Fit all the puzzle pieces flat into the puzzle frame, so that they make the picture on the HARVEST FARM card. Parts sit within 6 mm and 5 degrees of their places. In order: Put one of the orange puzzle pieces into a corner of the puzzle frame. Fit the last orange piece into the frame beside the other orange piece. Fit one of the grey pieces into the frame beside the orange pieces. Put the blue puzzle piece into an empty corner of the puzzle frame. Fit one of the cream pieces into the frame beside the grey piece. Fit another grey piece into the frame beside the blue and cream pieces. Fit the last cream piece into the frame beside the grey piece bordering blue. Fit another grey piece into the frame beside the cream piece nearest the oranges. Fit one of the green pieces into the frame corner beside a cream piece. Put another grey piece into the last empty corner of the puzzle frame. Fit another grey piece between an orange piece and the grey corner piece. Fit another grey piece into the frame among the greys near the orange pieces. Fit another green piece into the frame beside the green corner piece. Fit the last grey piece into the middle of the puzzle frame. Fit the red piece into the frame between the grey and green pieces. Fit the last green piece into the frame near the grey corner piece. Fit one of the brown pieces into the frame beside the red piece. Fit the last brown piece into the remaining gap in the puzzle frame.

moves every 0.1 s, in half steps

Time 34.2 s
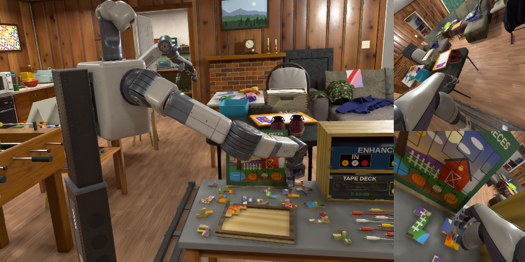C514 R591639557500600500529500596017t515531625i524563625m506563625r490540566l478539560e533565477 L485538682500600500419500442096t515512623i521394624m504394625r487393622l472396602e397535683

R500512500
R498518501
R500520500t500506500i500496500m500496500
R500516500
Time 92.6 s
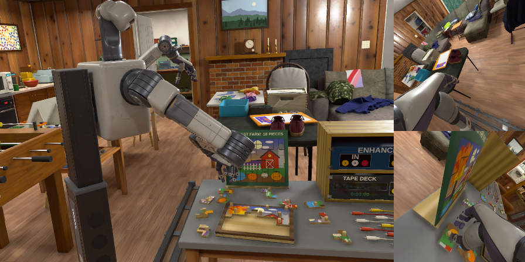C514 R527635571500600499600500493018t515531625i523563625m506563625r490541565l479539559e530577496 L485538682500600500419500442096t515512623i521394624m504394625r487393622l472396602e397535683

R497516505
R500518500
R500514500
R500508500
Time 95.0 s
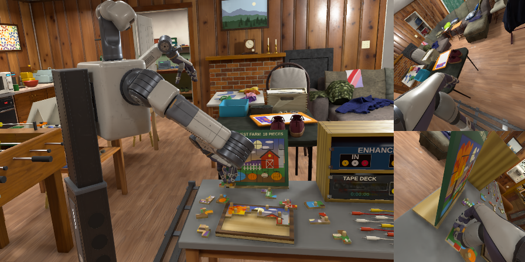C514 R527635570500600500599500490004t515537624i524556625m507556625r491540561l479540555e530578496 L485538682500600500419500442096t515512623i521394624m504394625r487393622l472396602e397535683

R526476447500530500500
R531492435500536500500
R533500428500538500500
R534500425498538501500
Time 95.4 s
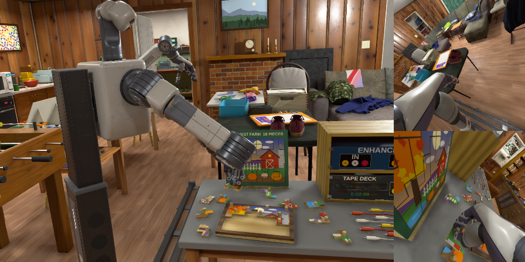C514 R534633556500600500594500465004t515537624i524556625m507556625r490541560l478541554e529576487 L485538682500600500419500442096t515512623i521394624m504394625r487393622l472396602e397535683

R535500426497538500500e497482453
R535500426499538498500
R535500426499536498500
R535500426499536498500
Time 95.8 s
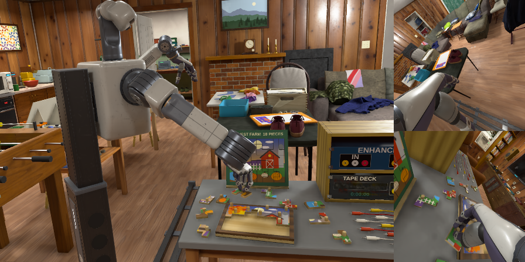C514 R541633541500600499581499441004t515537624i524556625m507556625r490541560l478541554e528572476 L485538682500600500419500442096t515512623i521394624m504394625r487393622l472396602e397535683

R535500426499538498500
R537500425498538501500
R537500425498538501500e497468459
R535500426499536498500
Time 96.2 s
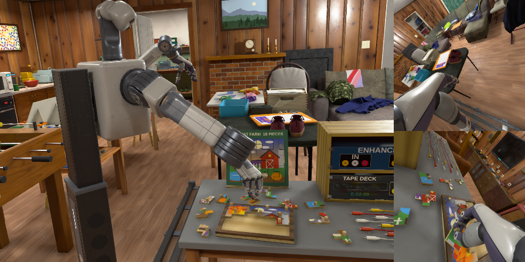C514 R549633525500600498561499421004t515537624i524556625m507556625r490541560l478541554e526567467 L485538682500600500419500442096t515512623i521394624m504394625r487393622l472396602e397535683

R535500426499536498500
R535500426499536498500
R537498425499538498500
R535500424500538500500
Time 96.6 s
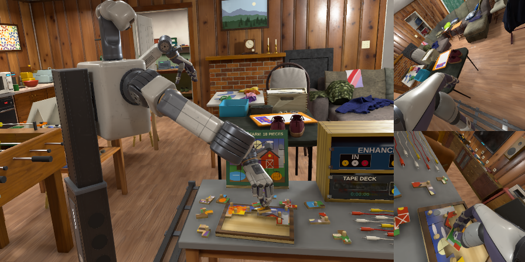C514 R556633509500600498538498408004t515537624i524556625m507556625r490541560l478541554e525561460 L485538682500600500419500442096t515512623i521394624m504394625r487393622l472396602e397535683

R535500426500538500500
R535500426499538498500
R535500426499536498500
R535500429499536498500
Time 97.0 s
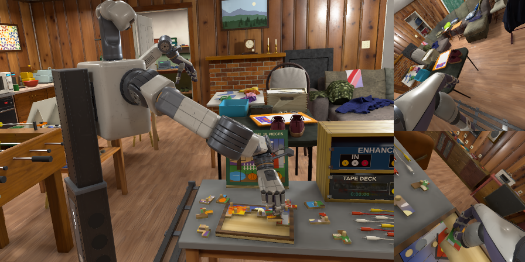C514 R563633494500600498512497401004t515537624i524556625m507556625r490541560l478541554e523556454 L485538682500600500419500442096t515512623i521394624m504394625r487393622l472396602e397535683

R530500439500534500500
R523500452500528500500e502484493
R513506471499518498500
R505514488499510498500
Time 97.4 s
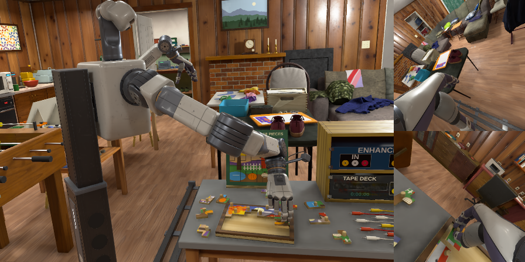C514 R567634485500600497494497400004t515537624i524556625m507556625r490541560l478541554e523553452 L485538682500600500419500442096t515512623i521394624m504394625r487393622l472396602e397535683

R502520496
R502522499
R500518500
R498510501
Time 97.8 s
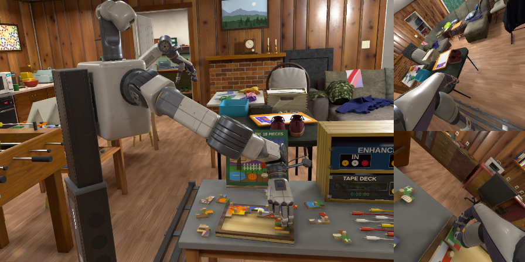C514 R567638485500600497493497400004t515537624i524556625m507556625r490541560l478541554e523555454 L485538682500600500419500442096t515512623i521394624m504394625r487393622l472396602e397535683

hold
hold
R500500500
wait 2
R500502500503504503500
R500504500504508502500
